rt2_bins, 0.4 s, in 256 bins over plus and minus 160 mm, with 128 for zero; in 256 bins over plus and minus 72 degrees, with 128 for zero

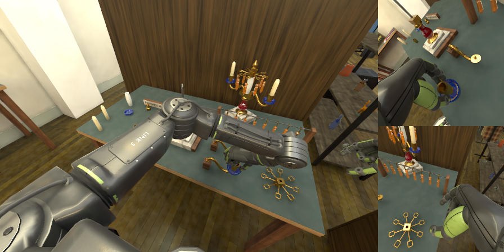R 520 -303 201, 0 50 -87, 100 0 0, 34, tips 15 13 124, 16 80 126, 6 43 74, -10 40 66, -21 39 59. L 458 -5 91, 0 7 -100, -38 -92 -6, 33, tips 15 -23 125, 24 -71 126, 6 -70 125, -10 -41 66, -22 -39 59. Base. Head 24 42. Camera 99 31 569, 68 30 -67, 41 -91 0

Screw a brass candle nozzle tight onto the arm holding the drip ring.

0 128 128 128 128 128 128 165 128 128 128 128 128 128 128 128 128 128 128 128 128 128 128 128 128 128 128 128 128 183 128 125 128 128 133 128 128 131 128 128 128 128 128 128 128 128 128 128 128 128
